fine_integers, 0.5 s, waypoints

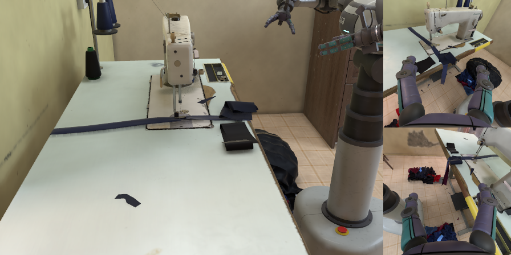R 269 -194 938, 34 83 -44, 93 -24 27, 83, tips 0 -50 96, 8 49 97, -8 49 97. L 289 311 1003, 74 -58 -35, -61 -79 4, 83, tips 0 50 96, 8 -49 97, -8 -49 97. Camera 668 1215 1232, -5 -90 -43, -100 6 -1
26908,-19422,93831,-17270,-15763,-13216,8320,0,-4983,9610,760,4898,9687,-760,4899,9687,28950,31118,100289,21826,-7016,14957,8320,0,5004,9598,760,-4936,9669,-760,-4936,9669

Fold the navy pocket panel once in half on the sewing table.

26921,-19426,89566,-17274,-15752,-13206,8320,0,-4982,9610,760,4898,9687,-760,4898,9687,28967,31120,96038,21827,-7019,14954,8320,0,5004,9598,760,-4936,9669,-760,-4936,9669
